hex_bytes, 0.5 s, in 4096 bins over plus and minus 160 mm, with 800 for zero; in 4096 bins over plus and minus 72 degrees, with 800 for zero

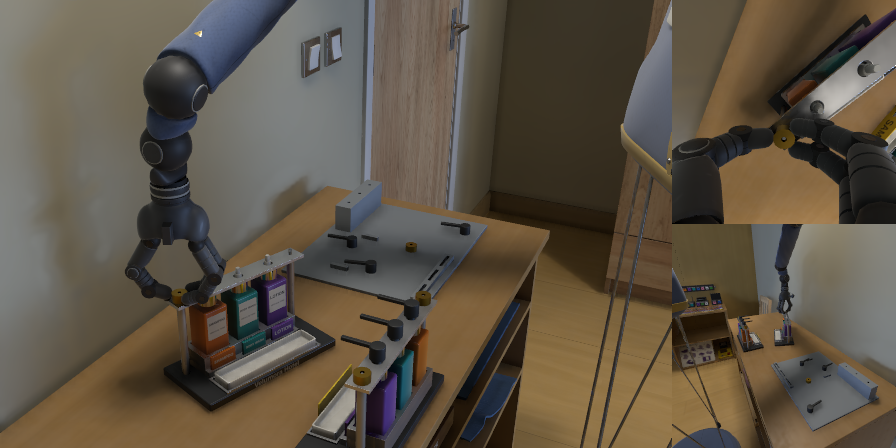R -249 676 1131, 0 100 0, 100 0 -2, 17, tips 0 -23 159, 15 16 161, -15 16 161. Base. Camera 841, 0 43 90, 100 -1 0

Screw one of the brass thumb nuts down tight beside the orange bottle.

7FC80A8057FB7FFD50FE780082A7F38007CF7E78007DA7EE800800800
